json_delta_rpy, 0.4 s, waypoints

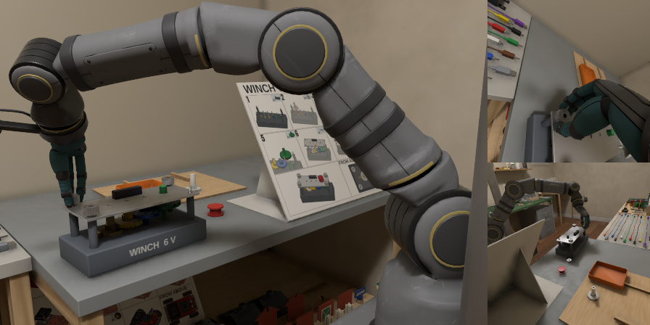R 506 270 102, -1 0 -100, 80 -60 -1, 18, tips 12 22 105, 21 53 105, 5 52 106. Base. Camera -160 508 290, 73 -65 -20, -67 -75 -1

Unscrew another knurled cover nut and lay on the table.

{"arm": {"position": {"x": -0.9, "y": 0.4, "z": 0.1}, "rotation": {"roll": 0.0, "pitch": -0.2, "yaw": 54.9}, "grip": 0.00, "thumb": {"thumb_x": 1.9, "thumb_y": 19.3, "thumb_z": -5.1}, "index": {"index_x": -1.4, "index_y": -6.4, "index_z": -1.7}, "middle": {"middle_x": 0.0, "middle_y": -7.4, "middle_z": -3.5}}, "base": {"forward": 0.4, "left": -0.2, "turn_left": 0.1}}
